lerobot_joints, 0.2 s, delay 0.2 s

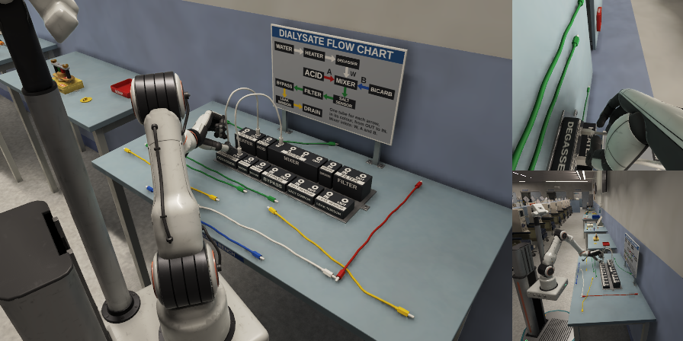R joints -67 31 108 -137 52 72, 505 576 74, 85 -12 -52, 26 94 21, 9, tips 25 45 154, 25 89 157, 9 62 105, -14 57 94, -30 56 85. Torso joints 455. Base. Camera -116 -552 836, 44 69 -57, 82 -57 -5
{"j1.pos": -66.9, "j2.pos": 31.2, "j3.pos": 108.0, "j4.pos": -137.3, "j5.pos": 51.7, "j6.pos": 71.7, "grip.pos": 7, "thumb_x.pos": 24.9, "thumb_y.pos": 44.9, "thumb_z.pos": 154.5, "index_x.pos": 25.1, "index_y.pos": 88.8, "index_z.pos": 156.5, "middle_x.pos": 8.8, "middle_y.pos": 61.6, "middle_z.pos": 105.4, "ring_x.pos": -14.2, "ring_y.pos": 57.2, "ring_z.pos": 93.6, "little_x.pos": -30.4, "little_y.pos": 55.9, "little_z.pos": 84.6, "t1.pos": 455.0, "forward.pos": 0.0, "left.pos": 0.0, "turn_left.pos": 0.0}

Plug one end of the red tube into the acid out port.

{"j1.pos": -71.1, "j2.pos": 25.6, "j3.pos": 113.8, "j4.pos": -132.9, "j5.pos": 57.3, "j6.pos": 71.4, "grip.pos": 7, "thumb_x.pos": 25.0, "thumb_y.pos": 44.4, "thumb_z.pos": 154.2, "index_x.pos": 25.1, "index_y.pos": 88.3, "index_z.pos": 156.4, "middle_x.pos": 8.7, "middle_y.pos": 62.2, "middle_z.pos": 105.2, "ring_x.pos": -14.3, "ring_y.pos": 57.1, "ring_z.pos": 93.7, "little_x.pos": -30.1, "little_y.pos": 55.2, "little_z.pos": 84.7, "t1.pos": 455.0, "forward.pos": 0.0, "left.pos": 0.0, "turn_left.pos": 0.0}
